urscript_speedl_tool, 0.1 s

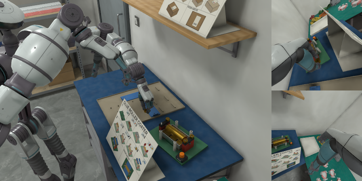R -125 472 809, 0 100 0, 93 0 -38, 119, tips 21 -14 152, 30 130 154, 6 130 155. L 8 957 1209, 0 100 0, -57 0 82, 8, tips 22 -37 154, 23 -77 155, 9 -55 79. Base. Camera 1118, -3 56 83, 100 6 0

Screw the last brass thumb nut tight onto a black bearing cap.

speedl(in_tool([0.000, 0.000, 0.000, 0.00, 0.00, 0.00]), a=5) # right
rq_move(0) # right
set_thumb([0.000, 0.000, 0.000]) # right
set_index([0.000, 0.000, 0.000]) # right
set_middle([0.000, 0.000, 0.000]) # right
speedl(in_tool([-0.071, -0.201, 0.000, -0.01, 0.00, -0.09]), a=5) # left
rq_move(255) # left
set_thumb([0.000, 0.000, 0.000]) # left
set_index([0.000, 0.000, 0.000]) # left
set_middle([0.000, 0.000, 0.000]) # left
set_base([0.000, 0.000, 0.00])
